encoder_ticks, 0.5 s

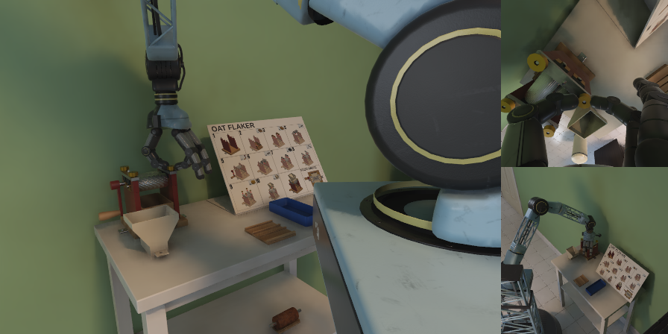R joints 30 42 -31 93 27 52 119, 516 -558 963, 1 0 -100, -99 16 -1, 17, tips 0 -22 157, 30 94 176, 0 19 160, -30 95 176. Torso joints 507. Base. Camera 216 295 1155, 9 -97 -22, -100 -9 -4
2386,2529,1695,3103,2350,2644,3397,17,0,-22,157,30,94,176,0,19,160,-30,95,176,507,0,0,2048

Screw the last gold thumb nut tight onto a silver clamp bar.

2452,2508,1795,3102,2266,2624,3027,24,0,-27,157,30,96,175,0,24,160,-30,97,175,506,0,0,2048
